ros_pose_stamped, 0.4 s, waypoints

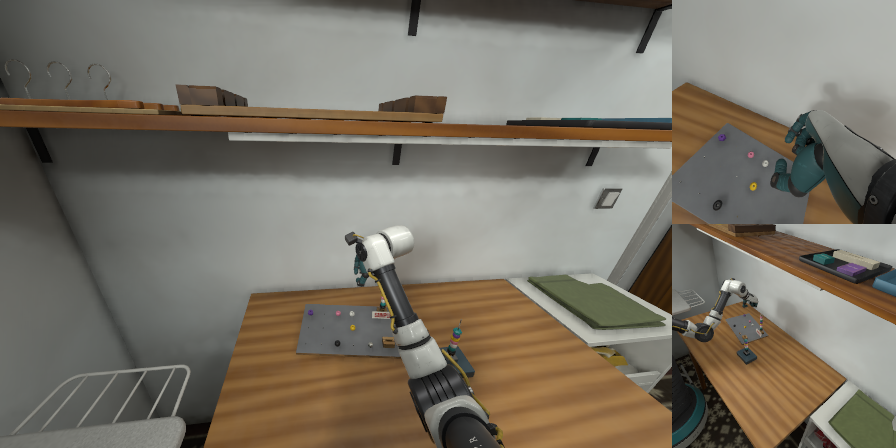R 597 -397 182, 10 24 -97, 91 -41 -1, 15, tips 17 26 106, 17 69 108, 6 43 74, -10 40 66, -21 39 59. Base. Camera 106 -48 628, 80 -44 -40, -47 -88 3
pose: {position: {x: 0.5973, y: -0.3970, z: 0.1819}, orientation: {x: -0.831, y: -0.540, z: -0.108, w: 0.074}}
gripper: {position: 0.0150}
thumb: {thumb_x: 0.0169, thumb_y: 0.0259, thumb_z: 0.1064}
index: {index_x: 0.0172, index_y: 0.0686, index_z: 0.1075}
middle: {middle_x: 0.0060, middle_y: 0.0432, middle_z: 0.0743}
ring: {ring_x: -0.0101, ring_y: 0.0403, ring_z: 0.0658}
little: {little_x: -0.0213, little_y: 0.0390, little_z: 0.0594}
base: {forward: 0.0000, left: 0.0000, turn_left: 0.000}

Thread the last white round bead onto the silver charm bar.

pose: {position: {x: 0.6090, y: -0.4004, z: 0.1010}, orientation: {x: -0.930, y: -0.345, z: -0.121, w: 0.043}}
gripper: {position: 0.0151}
thumb: {thumb_x: 0.0170, thumb_y: 0.0258, thumb_z: 0.1064}
index: {index_x: 0.0168, index_y: 0.0687, index_z: 0.1074}
middle: {middle_x: 0.0060, middle_y: 0.0432, middle_z: 0.0745}
ring: {ring_x: -0.0101, ring_y: 0.0402, ring_z: 0.0658}
little: {little_x: -0.0211, little_y: 0.0397, little_z: 0.0587}
